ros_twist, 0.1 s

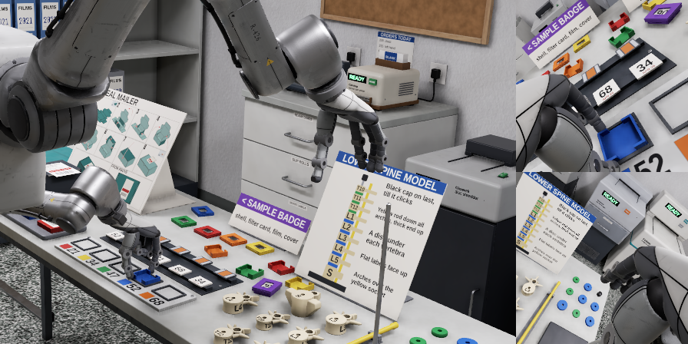R 487 -427 400, 0 0 -100, 100 0 0, 104, tips 9 -10 133, 25 112 135, 7 113 135, -11 113 131. L 460 124 26, -1 -2 -100, -100 -6 1, 24, tips 14 -22 134, 16 -77 135, 7 -48 68, -11 -47 60. Base. Camera -470 -1332 782, 62 73 -29, 77 -64 5

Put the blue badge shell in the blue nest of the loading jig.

right_twist: {linear: {x: 0.000, y: 0.000, z: 0.000}, angular: {x: 0.00, y: 0.00, z: 0.00}}
right_gripper: {position: 0.104}
right_thumb: {thumb_x: 0.000, thumb_y: 0.000, thumb_z: 0.000}
right_index: {index_x: 0.000, index_y: 0.000, index_z: 0.000}
right_middle: {middle_x: 0.000, middle_y: 0.000, middle_z: 0.000}
right_ring: {ring_x: 0.000, ring_y: 0.000, ring_z: 0.000}
left_twist: {linear: {x: 0.000, y: 0.000, z: 0.000}, angular: {x: 0.00, y: 0.00, z: 0.00}}
left_gripper: {position: 0.025}
left_thumb: {thumb_x: 0.000, thumb_y: 0.000, thumb_z: 0.000}
left_index: {index_x: 0.000, index_y: 0.000, index_z: 0.000}
left_middle: {middle_x: 0.000, middle_y: 0.000, middle_z: 0.000}
left_ring: {ring_x: 0.000, ring_y: 0.000, ring_z: 0.000}
cmd_vel: {linear: {x: 0.000, y: 0.000}, angular: {z: 0.00}}
